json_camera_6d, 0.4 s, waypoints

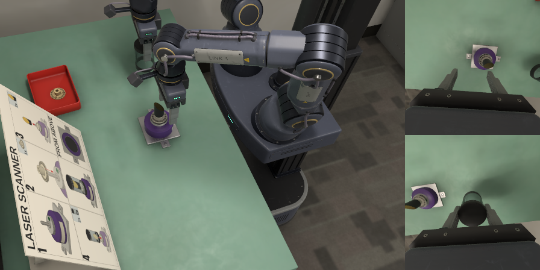R -166 -248 1218, -9 56 82, -30 -80 52, 57. L -89 -70 1096, -10 57 82, -36 -79 50, 70. Base. Camera 1014, 9 -57 -82
{"right": {"position": [-0.166, -0.248, 1.218], "rotation": [-0.949, 0.202, -0.244, -0.303, -0.802, 0.515], "gripper": 0.057}, "left": {"position": [-0.089, -0.070, 1.096], "rotation": [-0.929, 0.242, -0.280, -0.356, -0.789, 0.501], "gripper": 0.070}, "base": [0.000, 0.000, 0.000]}

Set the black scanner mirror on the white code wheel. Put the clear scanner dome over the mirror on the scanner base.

{"right": {"position": [-0.135, -0.201, 1.127], "rotation": [-0.826, 0.417, -0.380, -0.557, -0.710, 0.431], "gripper": 0.047}, "left": {"position": [-0.032, -0.003, 1.040], "rotation": [-0.929, 0.243, -0.279, -0.357, -0.786, 0.504], "gripper": 0.070}, "base": [0.000, 0.000, 0.000]}
